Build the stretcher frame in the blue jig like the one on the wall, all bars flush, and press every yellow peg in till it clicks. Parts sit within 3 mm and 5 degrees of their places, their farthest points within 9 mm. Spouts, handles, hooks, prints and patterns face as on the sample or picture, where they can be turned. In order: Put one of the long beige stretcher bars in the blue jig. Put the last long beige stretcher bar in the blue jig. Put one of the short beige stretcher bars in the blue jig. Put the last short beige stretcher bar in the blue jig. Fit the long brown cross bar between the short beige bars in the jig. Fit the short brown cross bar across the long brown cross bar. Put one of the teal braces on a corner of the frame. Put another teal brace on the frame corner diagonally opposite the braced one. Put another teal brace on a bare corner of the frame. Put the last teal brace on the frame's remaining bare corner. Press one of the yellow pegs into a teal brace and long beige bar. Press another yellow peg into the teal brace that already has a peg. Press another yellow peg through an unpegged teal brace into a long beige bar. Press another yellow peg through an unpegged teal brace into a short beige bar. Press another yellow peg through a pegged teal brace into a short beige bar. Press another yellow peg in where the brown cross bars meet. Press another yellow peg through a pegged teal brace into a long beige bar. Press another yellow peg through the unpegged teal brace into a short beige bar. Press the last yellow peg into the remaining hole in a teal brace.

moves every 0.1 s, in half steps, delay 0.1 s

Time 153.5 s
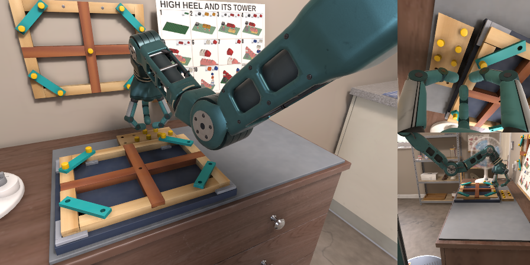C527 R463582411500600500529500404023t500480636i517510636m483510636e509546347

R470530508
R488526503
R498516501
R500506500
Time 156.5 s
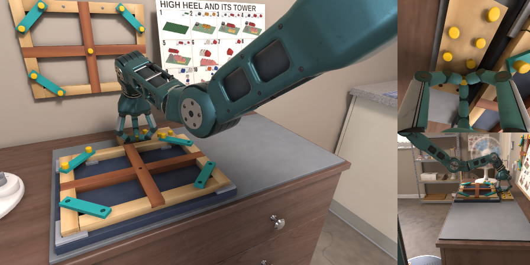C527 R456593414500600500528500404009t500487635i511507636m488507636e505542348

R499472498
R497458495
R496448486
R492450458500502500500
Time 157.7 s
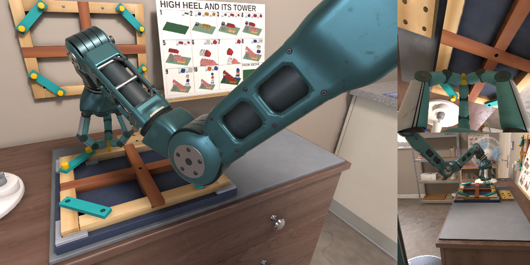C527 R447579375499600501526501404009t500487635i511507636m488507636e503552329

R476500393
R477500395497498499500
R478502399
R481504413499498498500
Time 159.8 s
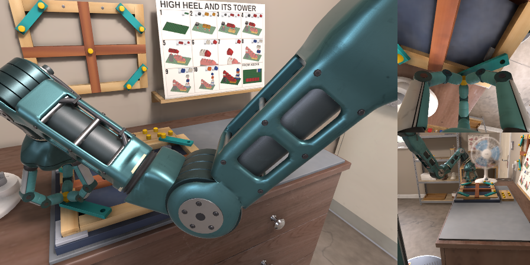C527 R439587339499600500529500404010t500487635i511507636m488507636e503557310

R502532499
R502534499
R503528498
hold
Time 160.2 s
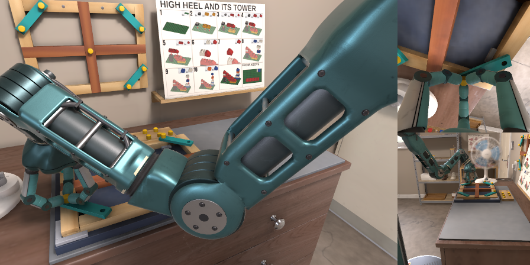C527 R439588339499600500528501404010t500487635i511507635m488507635e503557310

R502518499
R502510499
R500504500
R500502500
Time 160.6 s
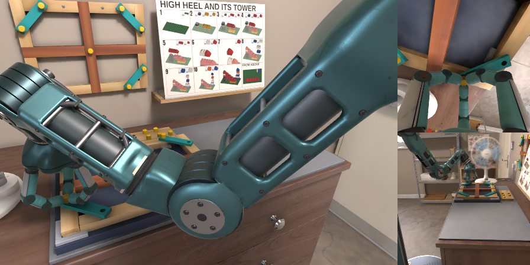C527 R439588339500600500528500404010t500487635i511507635m488507635e503557310

R500500500
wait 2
Rt500510493i486492489m514492489
R500500500t500499500i499500500m501500500
R500498500i501500500m499500500
R500498500t500498500i501501500m499501500
R501488502t500498500i502501500m498501500
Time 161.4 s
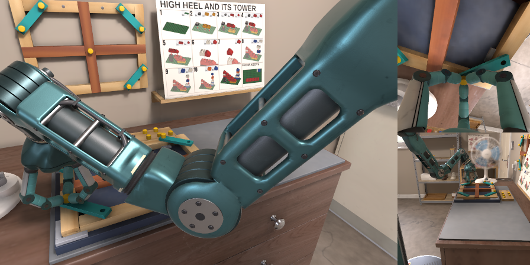C527 R439588339500600499529499404012t500486636i512507636m487507636e503557310

R502478508t500497500i502501500m498501500
R507470528501504502500t500495500i505503500m496503500
R511470549500506500500
R516480574500510500500
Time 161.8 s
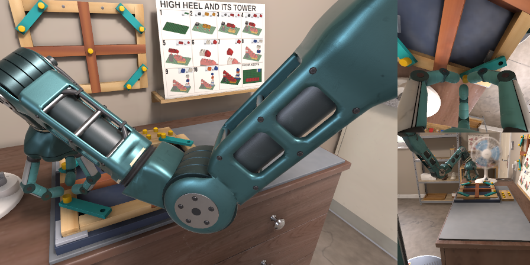C527 R440583343499600500527500404020t500481636i516509636m484509636e502556312

R519492591500512500500t500499500
R522500601500512500500t500499501
R522500603500512500500
R524500604500512500500
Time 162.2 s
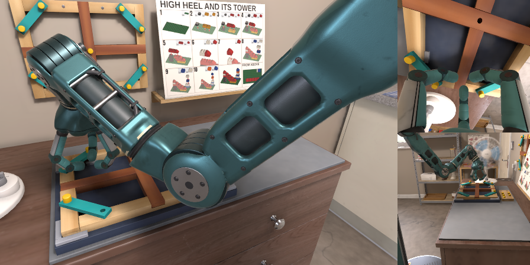C527 R444582362500600499519499402024t500479636i518510636m483510636e502554320

R524498604503510501500
R524500604503510501500
R523500605502510499500
R523500605500508500500
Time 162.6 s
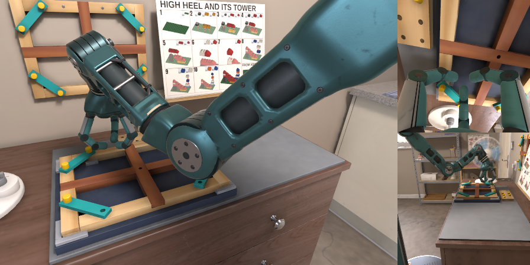C527 R449582384500600500511500401025t500479637i518510636m483510636e502551331

R523498602501508502500
R524500604503508501500
R523500602502506499500
R522500601500504500500
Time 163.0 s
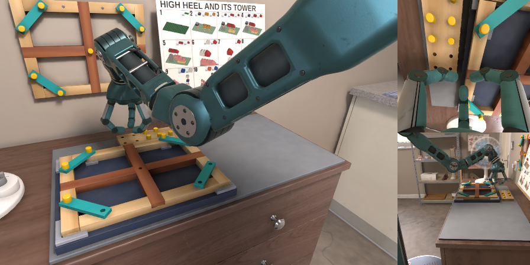C527 R454582406500600500506500400025t500479637i518510636m483510636e502543343

R521504594501504502500
R518516578503504501500
R513528557
R507530531
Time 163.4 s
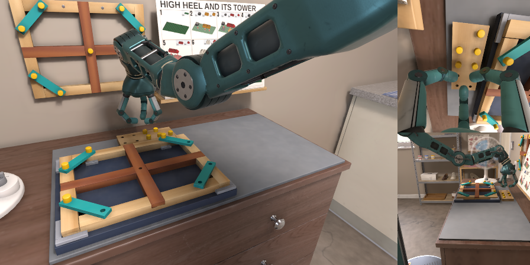C527 R459584424500600500503500400025t500479637i518510636m483510636e502532355

R500526512
R499516503
R500506500
hold
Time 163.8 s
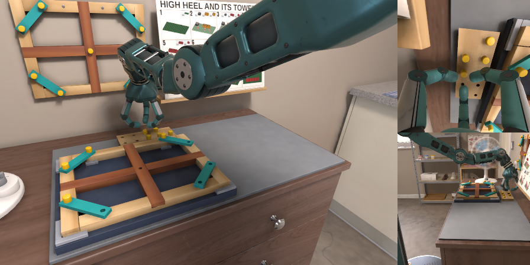C527 R459588427500600500503500400025t500479637i518510636m483510636e502529358

hold
R500512500
R500524500
R500528500
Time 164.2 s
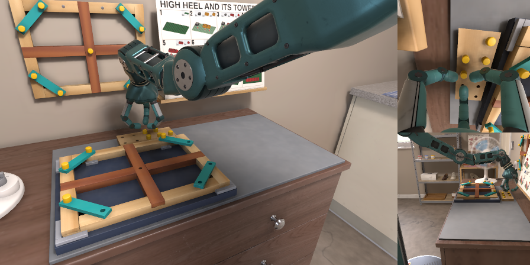C527 R459590426500600500503500400025t500479637i518510636m483510636e502529358

R500524500
R500514500
R500506500
hold
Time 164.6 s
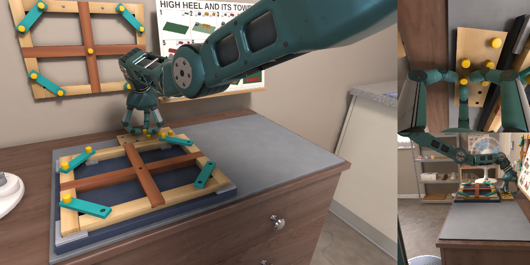C527 R459594427500600500503500400024t500479637i518510636m483510636e502528358

hold
Rt500503500i498499500m502499500
Rt500505500i496498500m504498500
Rt500505500
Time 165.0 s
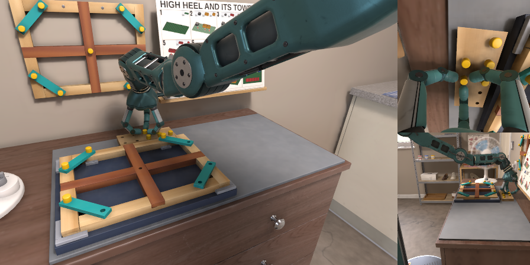C527 R459594427500600500503500400022t500481637i517510636m483510636e501528358

Rt500504500i496498500m504498500
Rt500504500i496498500m504498500
Rt500504500i496498500m504498500
Rt500499500i499500500m501500500
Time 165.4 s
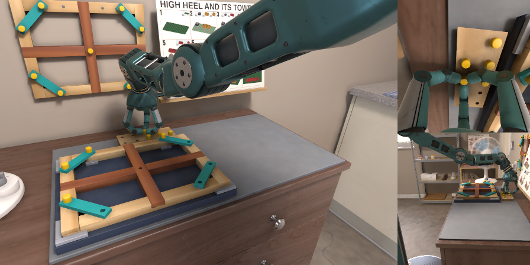C527 R459594427500600500503500400013t500486637i513507636m487507637e501528358

Rt500507494i490494492m510494492
Rt500515487i481489481m519489481
Rt500520483i475486474m525486474
Rt500519485
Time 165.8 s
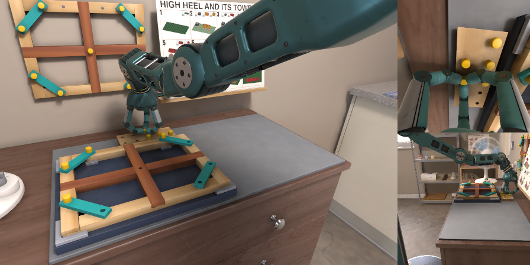C527 R459594427500600500503500400010t500487635i512507635m489507635e502528358

hold
hold
R500494500i476486475
R500482500e500482500
R500468500e500464500
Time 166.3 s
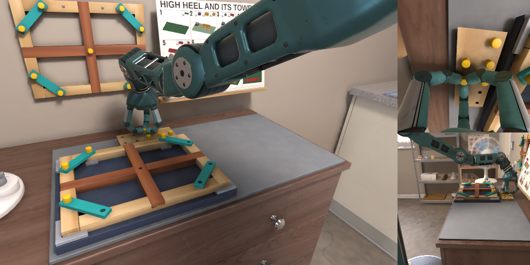C527 R459594427500600500503500400010t500487635i512507635m489507635e502528358

R500462500e500456500
R500470500e500468500
Re500486500
R500498500
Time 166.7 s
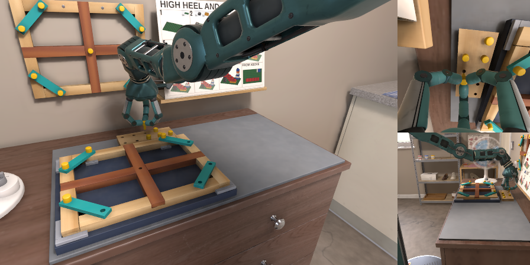C527 R459587427500600500503500400010t500487635i512507635m489507635e501521358

hold
hold
hold
R501486497
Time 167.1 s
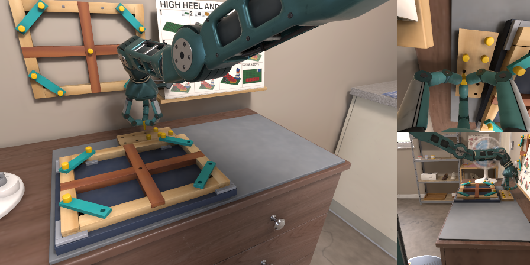C527 R459587427500600500503500400010t500487635i512507635m489507635e501521358

R504472495
R516464488
R532462479
R557474462
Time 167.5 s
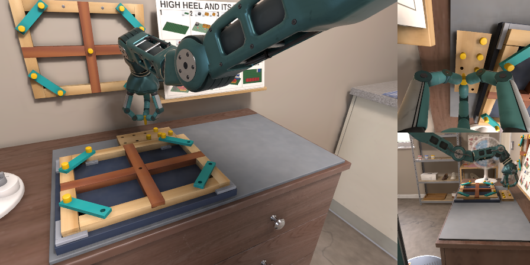C527 R461581425500600501503501400010t500487635i512507635m489507635e503525357

R574490449
R585500443
R586500442498498501500
R585500443
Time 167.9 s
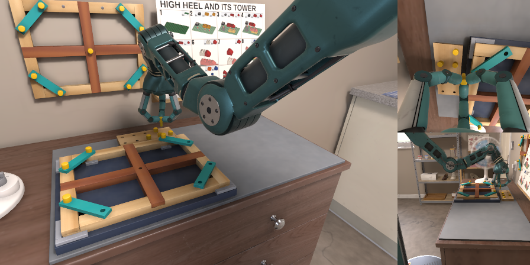C527 R476579414500600501503501400010t500487635i512507635m489507635e513541348

R580502446499500498500
R569506455499502498500
R553510464
R533516478
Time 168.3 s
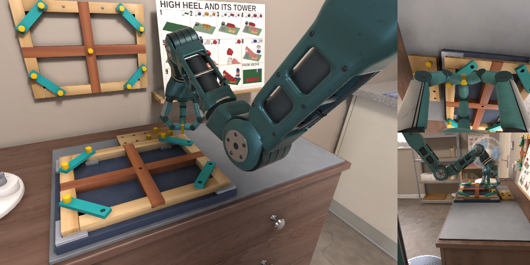C527 R492580404499600501503501400010t500487635i512507635m489507635e524552338

R515520491
R505514497
hold
hold
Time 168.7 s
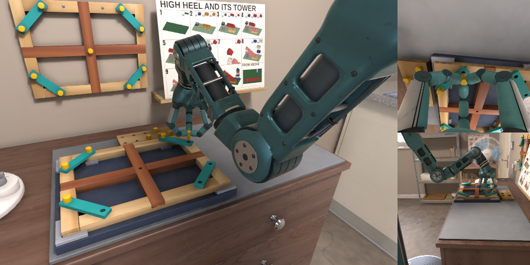C527 R495583401500600500503500400010t500487635i512507635m489507635e528554334

hold
R498504501
R498510501499500498500
R499512498
R499512498
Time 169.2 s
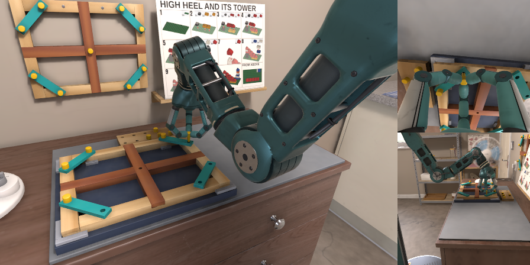C527 R495584402500600500503500400010t500487635i512507635m489507635e528554334

R502512499
R502512499
R502514499
R500518500
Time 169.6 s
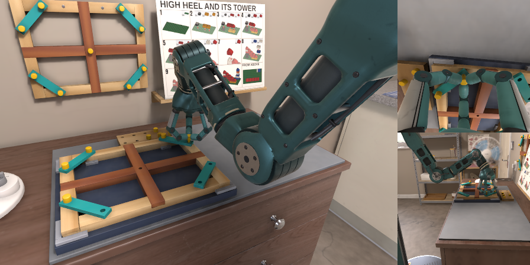C527 R495586402500600500503500400010t500487635i512507635m489507635e528555333

R502520499
R501524497
R502530496
R502530496
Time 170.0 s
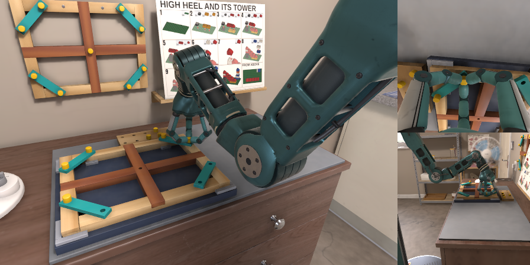C527 R495588402500600501503501400010t500487635i512507635m489507635e529555332

hold
hold
R501518497
R501508497
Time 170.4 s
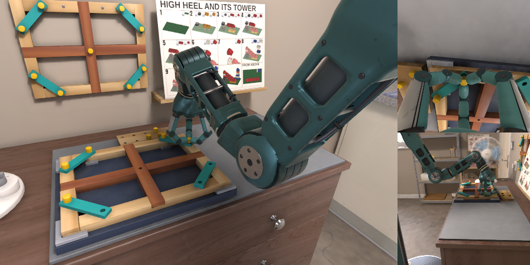C527 R495588402500600501503501400010t500487635i512507635m489507635e529555332

R501504497
R501500497
hold
R500500500
R500500500
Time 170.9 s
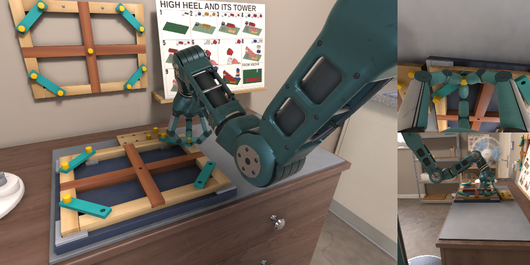C527 R495588401500600500503500400010t500487635i512507635m489507635e529555332

hold
Rt500514488i480489482m519489482
Rt500505497i492496495m508496495
R500498500t500499500i500500501m500500501
Rt500498500i501501500m499501500
R500496500t500498500i502501500m498501500
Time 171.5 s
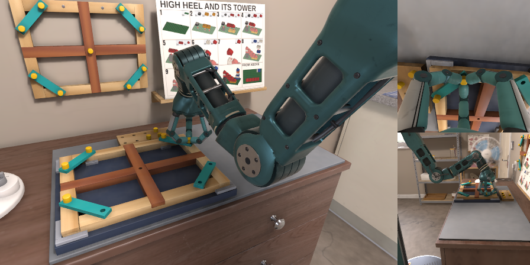C527 R495588401500600500503500400010t500487636i512507636m489507636e529555333

R498488501t500498499i502501499m498501499
R490478503t500495500i504502500m495503500
R473470514500494500500
R451470524500488500500i503502501
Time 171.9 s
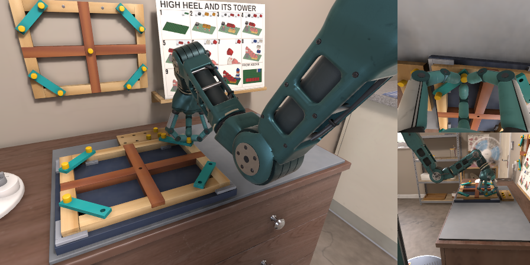C527 R495586402500600500503500400017t500483635i514508636m486508636e528555333

R428480536500482500500
R413492545500480500500
R406500546501478502500
R412504543501478502500
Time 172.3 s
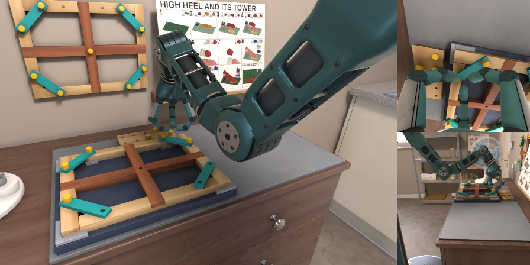C527 R481581409501600500514499401024t500480636i517510636m482510636e519548342

R426516537501482502500
R445526528501488502500
R470532516501492502500
R487528505
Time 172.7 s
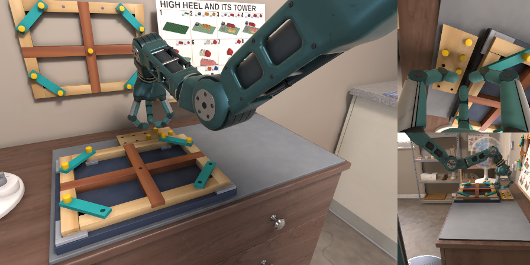C527 R466584417501600499527499404024t500480636i517510636m482510636e511538349

R498518501
hold
hold
hold
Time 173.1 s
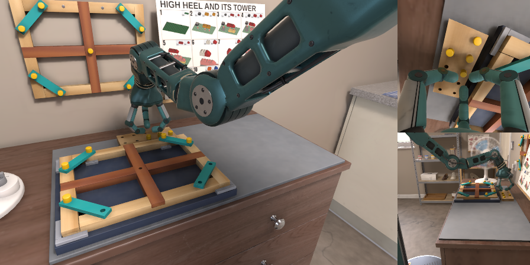C527 R464588417500600500529500404024t500480636i517510636m482510636e510537349

hold
hold
R500512500
R498524501
R500528500
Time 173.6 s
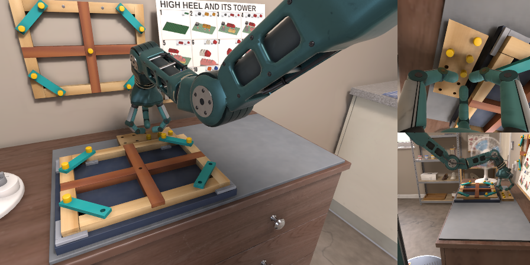C527 R464589417500600500529500404024t500480636i517510636m482510636e510538349

R500524500
R500516500
hold
hold
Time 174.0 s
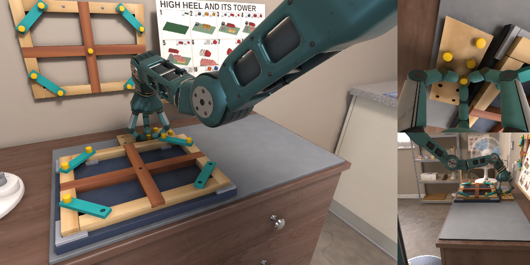C527 R464594418500600500529500404024t500480636i517510636m482510636e510538349

hold
Rt500505500i496498500m504498500
hold
Ri496498500m504498500
Rt500504500i496497500m504498500
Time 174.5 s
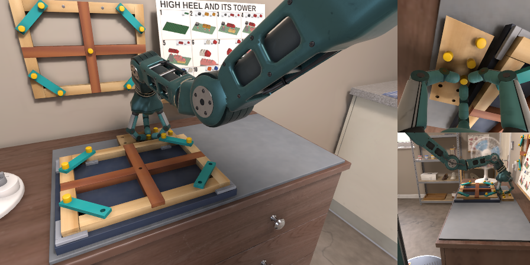C527 R464594418500600500529500404018t500483636i515509637m485509636e510538349

Ri496498500m504498500
Rt500503501i496497500m504498500
Rt500502498i495497496m505497496
Rt500510492i485491486m515491487
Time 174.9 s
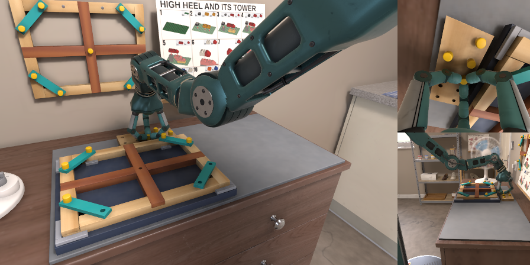C527 R464594418500600500529500404011t500486637i512507637m488507637e510538349

Rt500517485i477487475m523487476
Rt500518484i475486473m524486474
Ri475486474
hold
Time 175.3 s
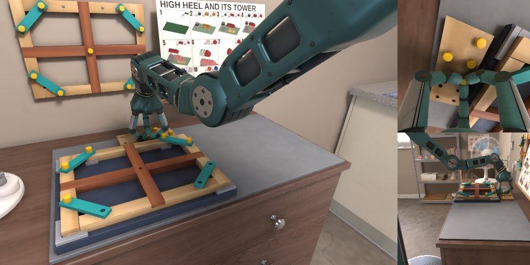C527 R464594418500600500529500404009t500487635i511506636m488507636e510538349

Rt500518485
hold
hold
R500492500
R500482500
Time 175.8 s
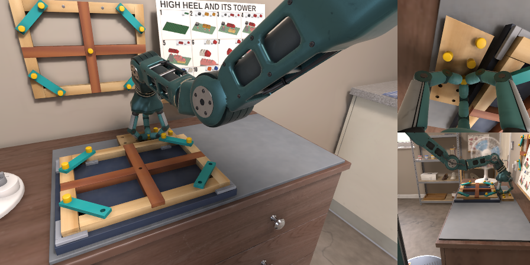C527 R464594418500600500529500404009t500487635i511506636m488507636e510538349

R500476500
R499472498
R500462496
R501452490
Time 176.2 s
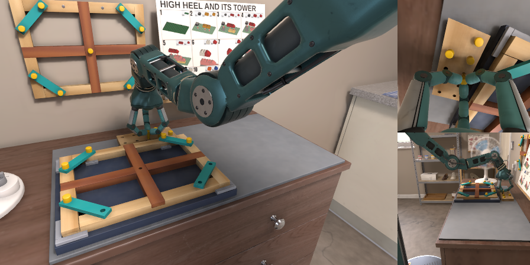C527 R464590417500600500528500404009t500487635i511506636m488507636e510538349

R504452467500502500500
R505458441
R506476415
R507490398499502498500
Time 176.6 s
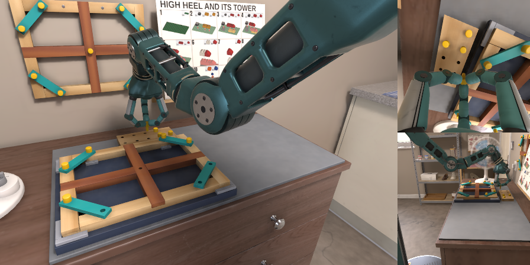C527 R464580411499600500528500404009t500487635i511506636m488507636e511541345

R510500392499502498500
R509502393
R509502397
R507504403497498499500
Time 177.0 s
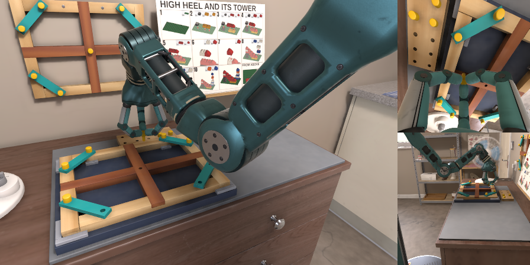C527 R466579390500600501527501404009t500487635i511506636m488507636e515550332

R506512420
R503522438499498498500
R502528464
R501528486
